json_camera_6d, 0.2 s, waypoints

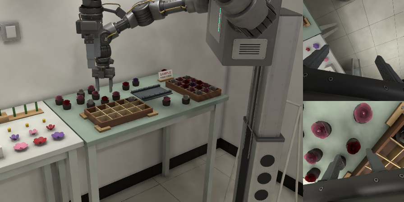R -249 -61 1743, -1 92 40, 99 7 -14, 58. L -173 -130 998, -1 92 40, 2 40 -92, 110. Base. Camera 738, 1 -92 -40
{"right": {"position": [-0.249, -0.061, 1.743], "rotation": [0.154, -0.397, 0.905, 0.988, 0.071, -0.137], "gripper": 0.058}, "left": {"position": [-0.173, -0.130, 0.998], "rotation": [1.000, 0.001, 0.018, 0.016, 0.403, -0.915], "gripper": 0.110}, "base": [0.000, 0.000, 0.000]}

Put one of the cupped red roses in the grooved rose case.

{"right": {"position": [-0.250, -0.051, 1.749], "rotation": [0.154, -0.401, 0.903, 0.988, 0.069, -0.138], "gripper": 0.055}, "left": {"position": [-0.173, -0.130, 0.998], "rotation": [1.000, 0.002, 0.018, 0.016, 0.402, -0.915], "gripper": 0.110}, "base": [0.000, 0.000, 0.001]}
